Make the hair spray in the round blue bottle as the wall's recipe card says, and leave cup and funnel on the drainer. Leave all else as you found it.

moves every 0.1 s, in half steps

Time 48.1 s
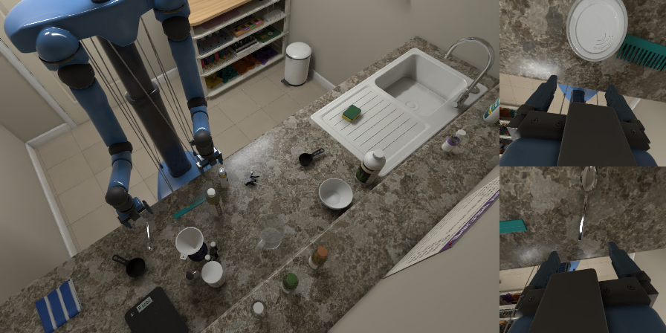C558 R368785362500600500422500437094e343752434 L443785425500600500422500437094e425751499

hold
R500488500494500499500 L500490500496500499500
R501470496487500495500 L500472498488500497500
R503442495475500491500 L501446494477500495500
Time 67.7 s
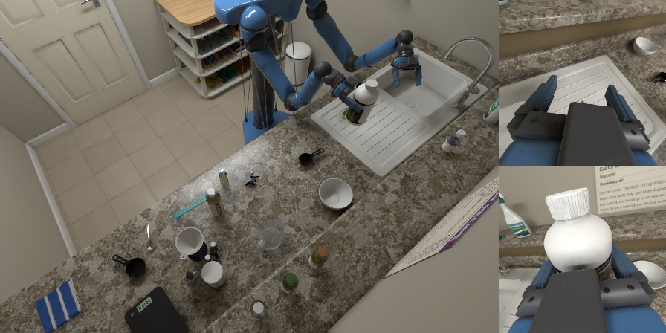C558 R613710454572518433432500427090e547772518 L683743511504550414400500495094e640774593

hold
hold
R498496503 L498498503
R496494505 L498498503500502500500
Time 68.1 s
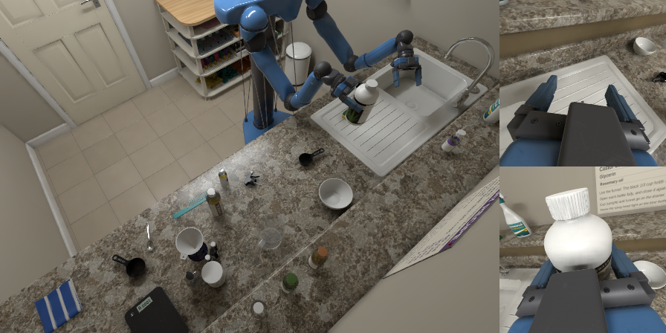C558 R613710454572518433432500427090e547772518 L683743511504550414400500495094e640774593

hold
hold
hold
B500499500
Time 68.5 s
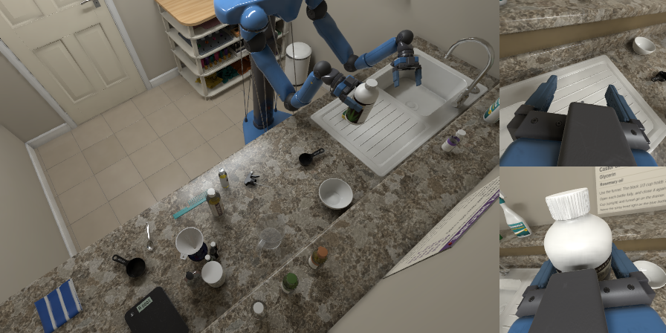C558 R612710454572518433432500427090e547772518 L683743511503550414400500496094e640774594

R499498502 B500496500
B500492500
B500487500
B500483500
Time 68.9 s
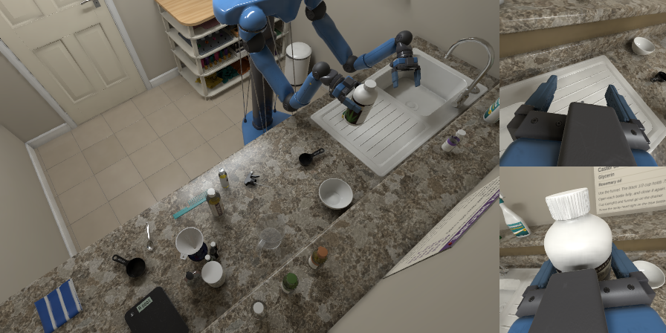C558 R610710453572518433432500427090e544772516 L681743509503550413400500496094e637774592

B500479500
B500475500
B500470500
B500466500
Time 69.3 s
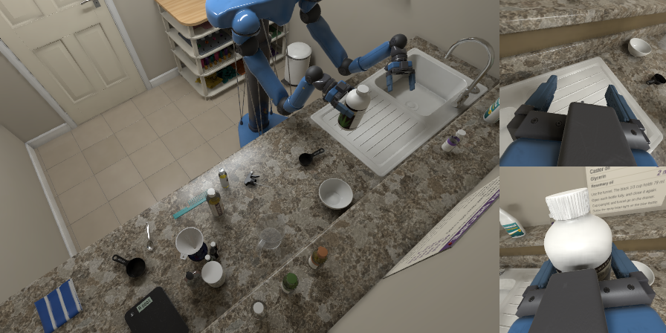C558 R601710446572518433432500427090e536772510 L672743502503550413400500496094e628774585

B500463500
B500460500
B500456500
B500452500
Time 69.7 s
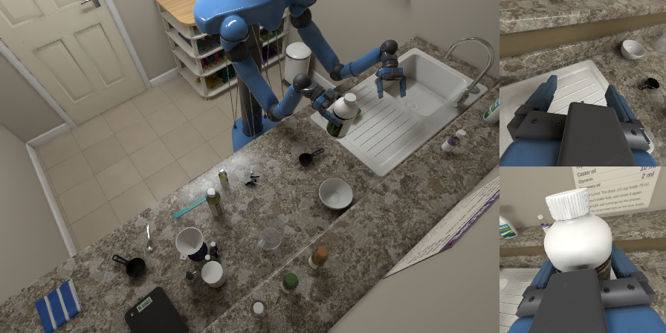C558 R587710435572518433432500427090e522772499 L658743491503550413400500496094e614774574

B500449500
B500446500
B500444500
B500441500
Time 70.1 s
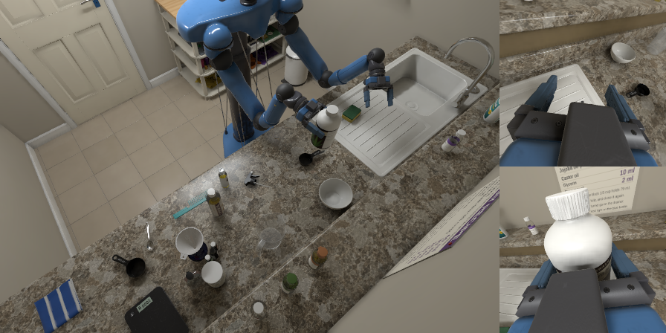C558 R568710421572518433432500427090e503772485 L639743477503550414400500496094e595774560

B500438500
B500436500
B500435500
B500433500
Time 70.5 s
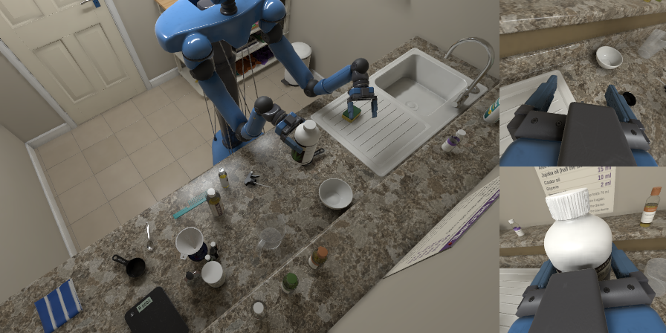C558 R546710403572518433432500427090e480772468 L616743460503550414400500496094e573774543

B500431500
B500430500
B500429500
B500429500
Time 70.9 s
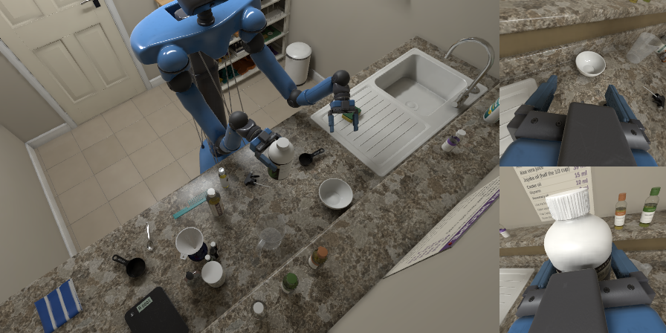C558 R521710385572518433432500427090e456772449 L592743441503550414400500496094e548774524

B500428500
B500428500
B500428500
R499496502 B500429500
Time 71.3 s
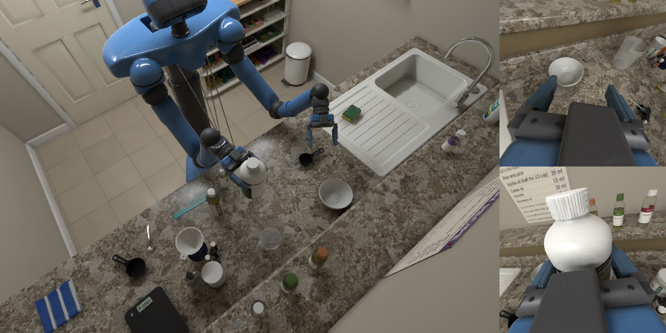C558 R496710365572518433432500427090e430772430 L566743422503550414400500496094e523774505

B500429500
B499430500
B499431500
B500433500
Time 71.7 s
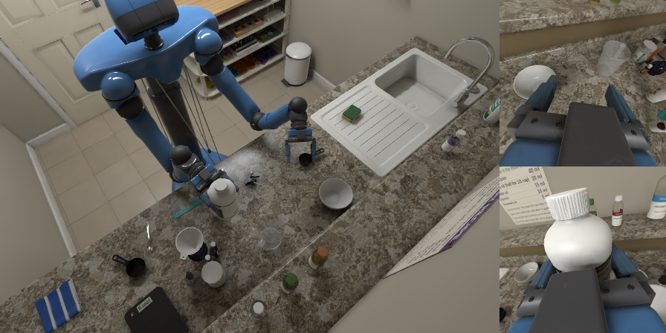C558 R471710347572518433432500427090e406772411 L541743403503550414400500496094e498774486

B500434500
B500436500
B500438500
B500441500
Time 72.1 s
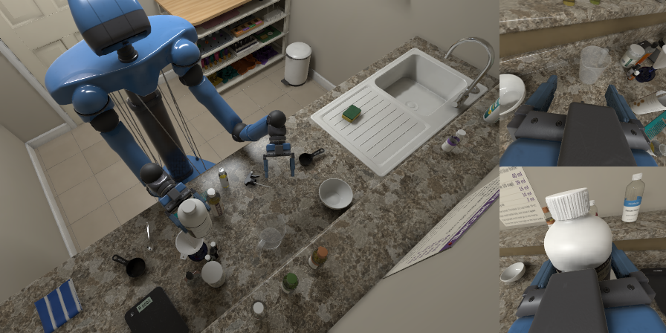C558 R448710329572518433432500427090e383772394 L519743386503550414400500496094e476774469

B500444500
B500447500
B500449500
B500452500
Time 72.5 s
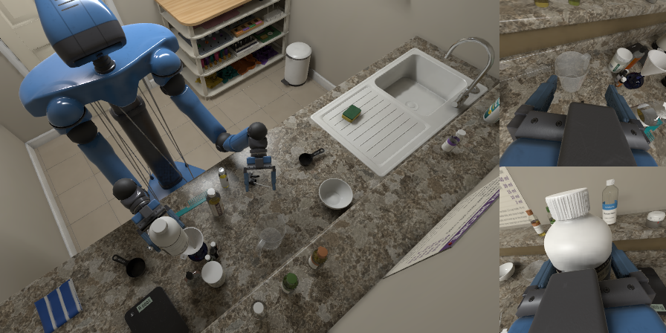C558 R429710315572518433432500427090e364772379 L500743371503550414400500496094e457774454

B500456500
B500460500
B500463500
B500467500
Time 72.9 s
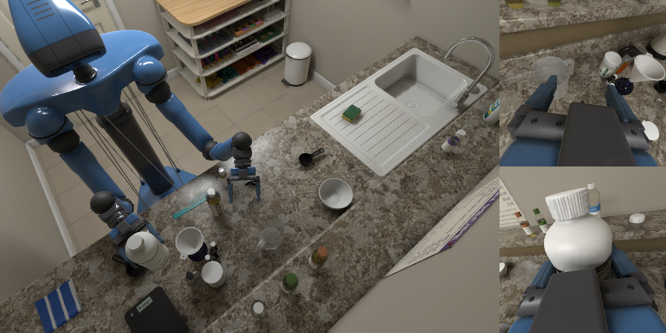C558 R415710304572518433432500427090e349772368 L485743360503550414400500496094e442774443

B500471500
B500475500
B500479500
B500483500
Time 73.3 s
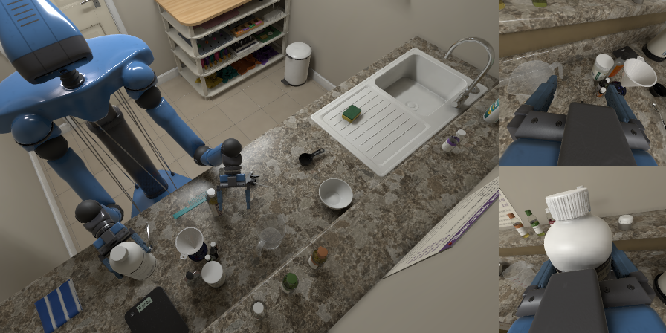C558 R406710297572518433432500427090e340772361 L477743354503550414400500496094e433774436

B500487500
B500492500
B500496500
hold
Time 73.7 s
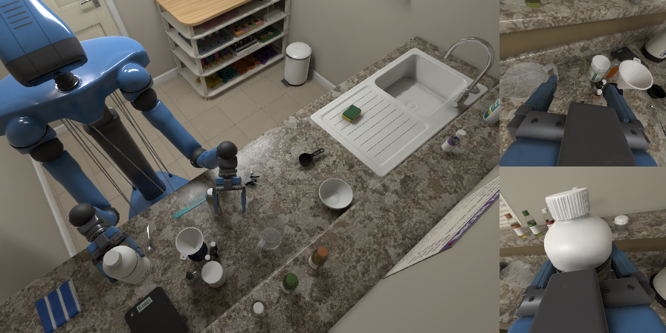C558 R402710294572518433432500427090e337772359 L473743351503550414400500496094e430774434

hold
hold
hold
hold
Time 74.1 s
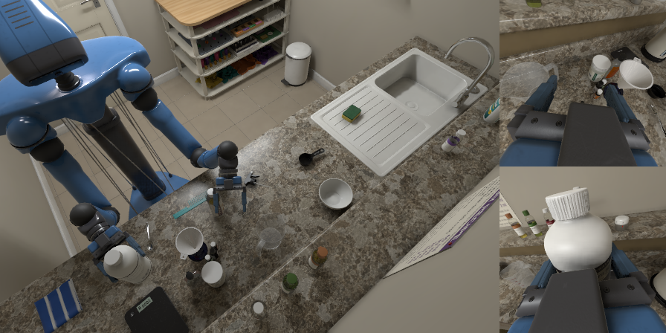C558 R403710295572518433432500427090e337772359 L473743351503550414400500496094e430774434

L509504514500494500496
L526512532502486501500
L546522556503476502500
L562532575503468502500
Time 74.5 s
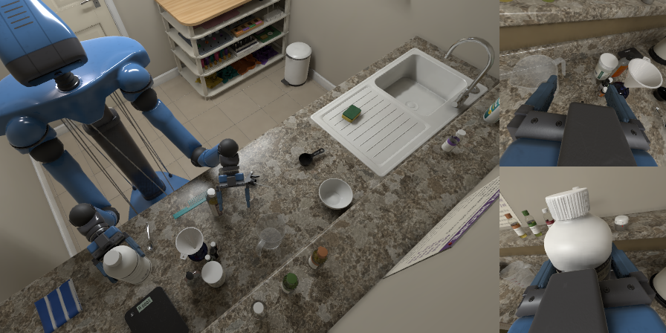C558 R402710294572518433432500427090e337772359 L479745357512551415401499486094e430776437

L568536583503464502500
L570534584503464502500
L568534583503464502500
L567536584505462504500
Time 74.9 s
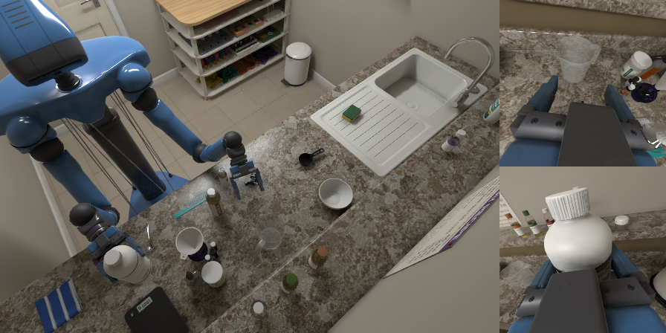C558 R403710294572518433432500427090e337772359 L494754376533554422408498460090e429782447

L569538585505462504500
L569536585503462502500
L566536586503462502500
L566534586503464502500
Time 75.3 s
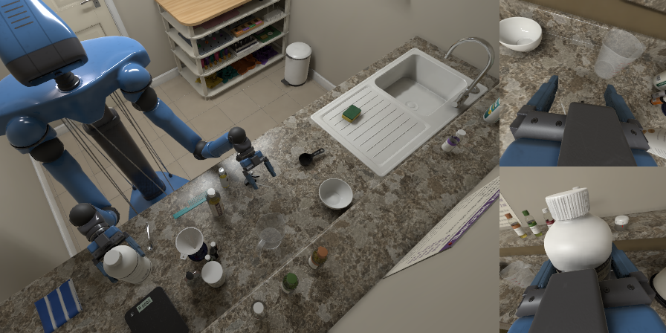C558 R403710294572518433432500427090e337772359 L509762394552557436424497435090e428786454

L568536587505464504500
L568536587505462504500
L565536587503462502500
L565536587503462502500
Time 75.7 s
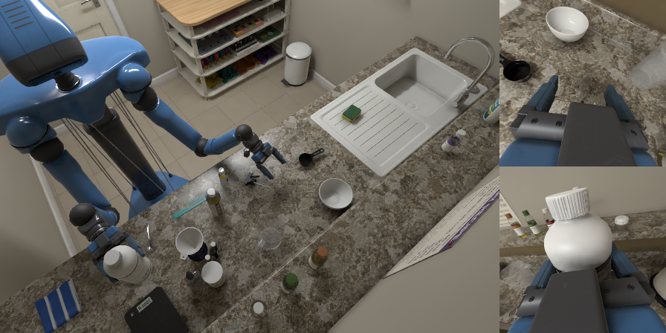C558 R403710294572518433432500427090e337772359 L524770413566560454445497417090e428787459

L565536587505462504500
L563534586505464504500
L563534586503464502500
L560532584503464502500
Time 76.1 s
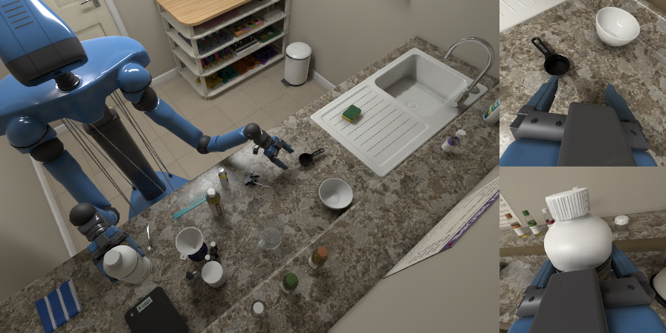C558 R403710294572518433432500427090e337772359 L539779433574563476470499405090e431786463

L544524565503472502500
L528514543502482501500
L513506519
L504500505500496500500
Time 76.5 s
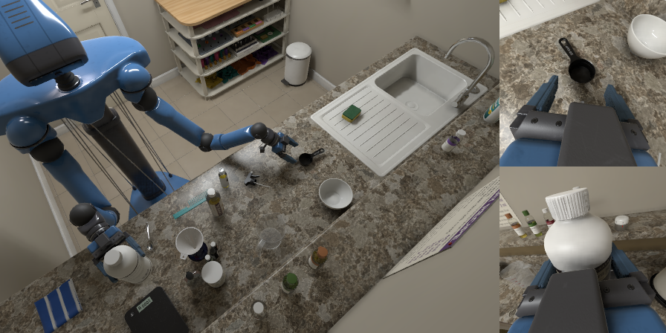C558 R403710294572518433432500427090e337772359 L546783443576564488484500401090e433784464

L499498502
hold
L500500500
L506504499
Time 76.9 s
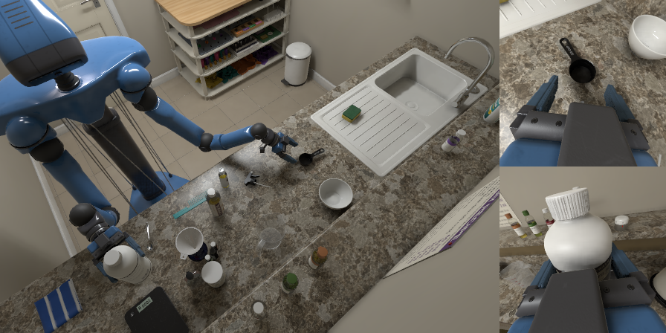C558 R403710294572518433432500427090e337772359 L546783443576564488485500401090e433784464

L514512498
L526522499503502500500
L534528498
L540532497
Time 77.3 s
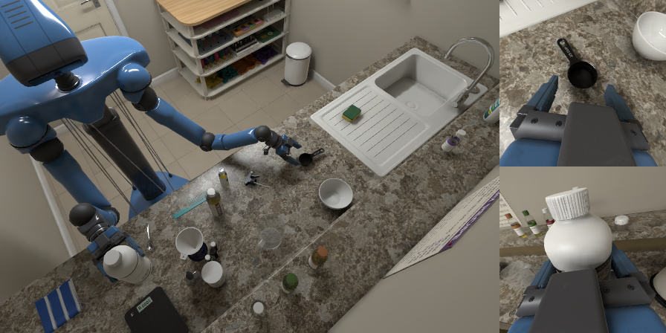C558 R402710294572518433432500427090e337772359 L551788442576564489484501401090e435782464

L540532497
L532528496
L525520496
L517512497
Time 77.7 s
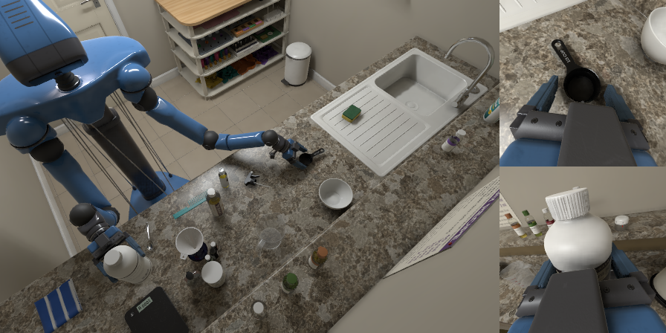C558 R403710294572518433432500427090e337772359 L559794441576564489484501401090e439778463

L508504499
L502502501
hold
hold
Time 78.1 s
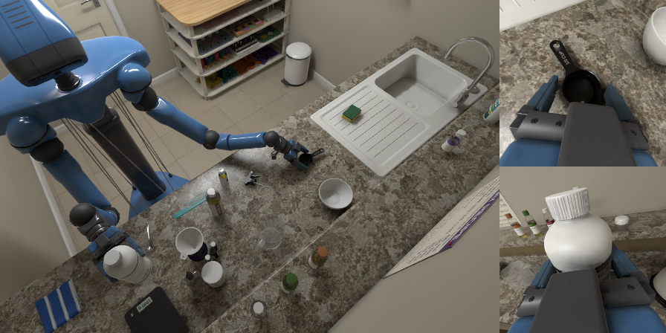C558 R403710294572518433432500427090e337772359 L560795440576564489484501401090e440777463

hold
L499498502500500500497
L499498502500500500496
hold
hold
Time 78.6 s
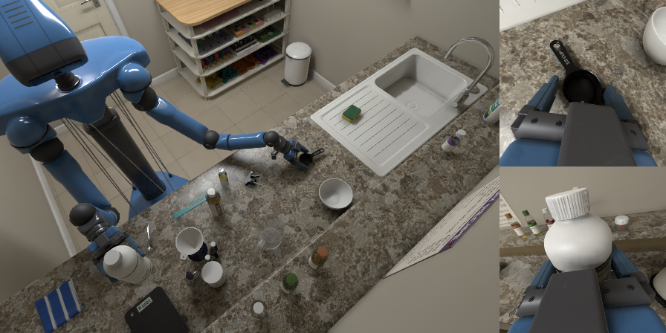C558 R403710294572518433432500427090e337772359 L560795441576564489484501401086e440777463

L500498500500500500497
hold
L499498502498500499497
hold
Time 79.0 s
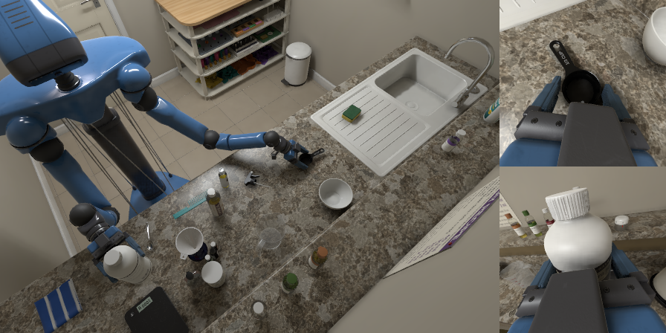C558 R403710294572518433432500427090e337772359 L560795440576564488484501401080e440778463

L499500502500500500497
hold
L499498502500500500497
hold
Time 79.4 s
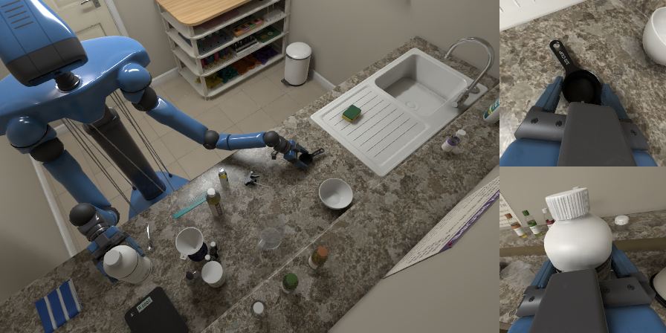C558 R403710294572518433432500427090e337772359 L560795440576564488484501401074e440778463

L499498502500500500497
hold
L500500500500500500497
hold
